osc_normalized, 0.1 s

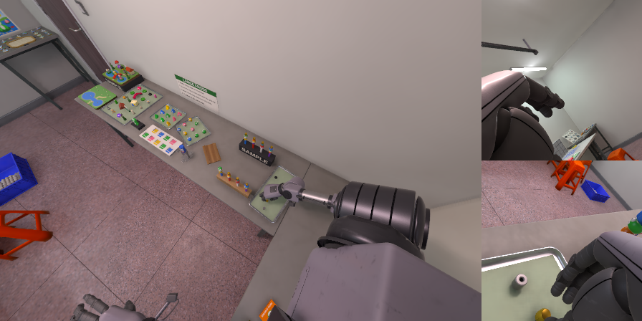R 213 -373 51, 0 0 -100, 87 50 0, 22, tips 15 28 124, 22 65 125, 5 66 125, -11 40 66, -27 38 59. L 443 257 383, 75 26 -61, -59 -17 -79, 96, tips 15 12 123, 26 -105 124, 5 -106 125, -16 -106 122, -40 -102 103. Base. Camera 197 -56 983, 28 -42 -87, -83 -55 0

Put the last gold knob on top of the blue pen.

[0.002, -0.002, -0.051, 0.000, 0.000, 0.000, 0.52, 0.000, 0.000, 0.000, 0.000, 0.000, 0.000, 0.000, 0.000, 0.000, 0.000, 0.000, 0.000, 0.000, 0.000, 0.000, 0.000, 0.000, 0.000, 0.000, 0.000, 0.000, -1.00, 0.000, 0.000, 0.000, 0.000, 0.000, 0.000, 0.000, 0.000, 0.000, 0.000, 0.000, 0.000, 0.000, 0.000, 0.000, 0.000, 0.000, 0.000]
